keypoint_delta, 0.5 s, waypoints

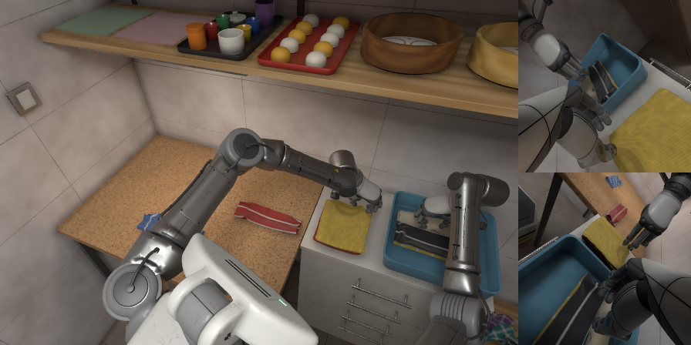R 523 873 627, 26 96 12, -89 19 42, 31, tips 15 27 134, 26 75 135, 7 74 135, -11 43 71. L 312 874 716, 0 95 32, -93 -11 35, 30, tips 15 -28 134, 25 -75 136, 6 -74 136, -11 -43 72. Base. Camera 1806, -4 69 72, 100 5 0

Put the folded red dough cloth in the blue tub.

R500500500500499500500499500t500499499i500500500m500500500r500501499 L500500500495500501503501498t499500500i500500500m500500500r500500500 B477622516
